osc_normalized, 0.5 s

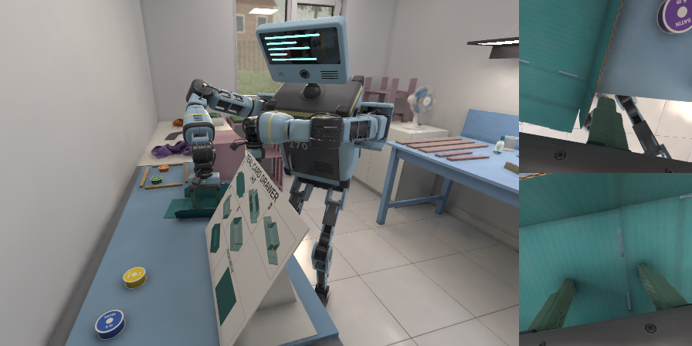R 532 -240 26, 0 0 -100, 63 -77 0, 80. L 333 -151 98, 0 -1 -100, -76 -64 1, 0. Base. Camera 1154 383 509, -79 -48 -38, -53 85 1

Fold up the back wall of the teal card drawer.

[0.000, 0.000, 0.000, 0.000, 0.000, 0.000, -0.46, -0.270, 0.063, -0.336, 0.000, 0.000, 0.000, 0.99, 0.000, 0.000, 0.000]
